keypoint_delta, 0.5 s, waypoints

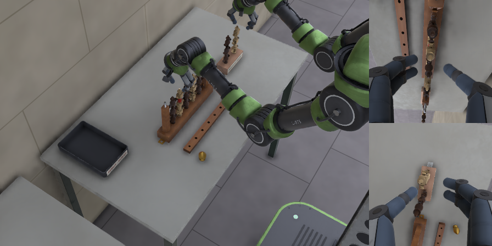R 238 1261 1531, 4 97 24, 95 4 -32, 42, tips 0 -30 145, 12 29 146, -12 29 146. L -19 1262 1189, 8 99 11, -83 0 55, 42, tips 0 30 145, 12 -29 147, -12 -29 146. Base. Camera 1481, 0 78 62, 100 0 0

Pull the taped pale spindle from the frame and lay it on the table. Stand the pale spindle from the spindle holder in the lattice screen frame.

R491497548500509455479505431t500500500i500500500m500500500 L501500500496499503503499498t500500500m500500500 B500500500
